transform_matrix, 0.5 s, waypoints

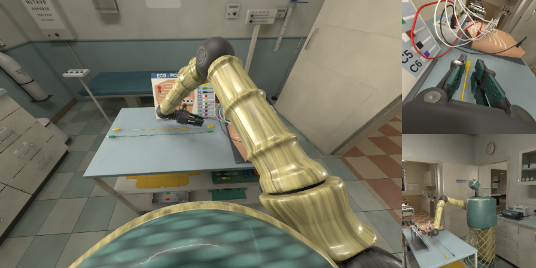R 773 -93 877, -9 -93 -37, -100 9 0, 21. Base. Head -8 47. Camera 129 -10 1452, 68 -9 -73, -14 -99 0
matrix: -0.033 -0.996 -0.086 0.773 -0.364 0.092 -0.927 -0.093 0.931 0.001 -0.365 0.877; gripper: 0.021
base: 0.000 0.000 0.000
head: -0.137 0.820

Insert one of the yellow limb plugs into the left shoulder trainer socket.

matrix: -0.033 -0.996 -0.082 0.774 -0.372 0.089 -0.924 -0.093 0.928 0.000 -0.373 0.872
